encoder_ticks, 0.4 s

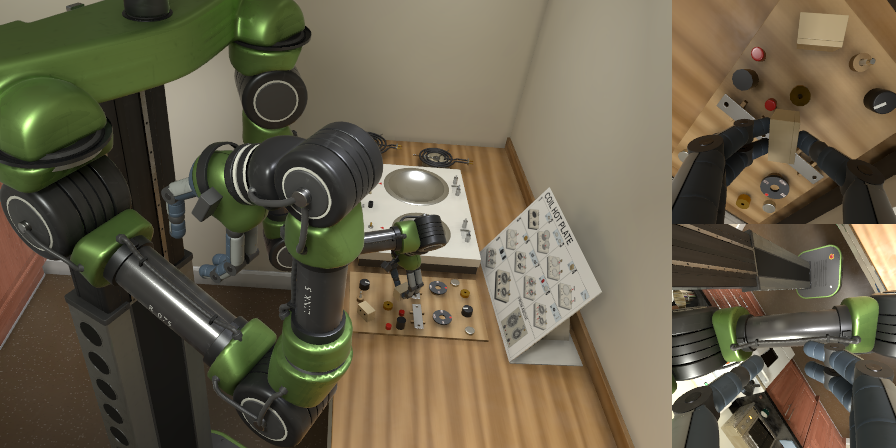R joints -1 61 118 -1 113 1, 304 -213 1597, -47 -1 -88, 88 0 -47, 40, tips 0 -29 145, 12 28 146, -12 28 146. L joints 47 0 92 -34 -103 -74, 299 523 937, 8 -2 -100, -92 39 -8, 21, tips 0 19 145, 12 -19 146, -12 -19 146. Torso joints 825. Base. Camera 689 -589 2049, -38 69 -62, 85 52 6
2034,2746,3395,2039,3328,2055,40,0,-29,145,12,28,146,-12,28,146,2579,2050,3094,1663,880,1211,21,0,19,145,12,-19,146,-12,-19,146,825,0,0,2048

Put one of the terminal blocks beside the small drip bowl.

2034,2746,3396,2038,3327,2055,40,0,-29,145,12,28,146,-12,28,146,2435,2015,3175,1652,1124,831,6,0,5,139,12,-7,142,-12,-7,142,825,0,0,2048
